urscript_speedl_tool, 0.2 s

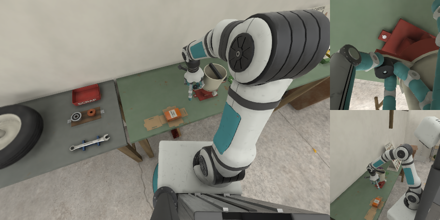R 188 618 510, 27 96 2, 96 -27 -11, 21, tips 0 -17 144, 89 -29 145, 14 11 145, -4 20 146, -89 -29 145. Base. Camera 1581, 0 88 48, 100 0 0

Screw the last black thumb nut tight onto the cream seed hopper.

speedl(in_tool([0.000, 0.000, 0.000, -0.01, 0.02, -0.01]), a=5)
rq_move(230)
set_thumb([-0.005, -0.030, 0.030])
set_index([0.000, 0.000, 0.000])
set_middle([0.032, 0.012, 0.027])
set_ring([-0.003, 0.032, 0.033])
set_little([0.000, 0.000, 0.000])
set_base([0.000, 0.000, 0.00])
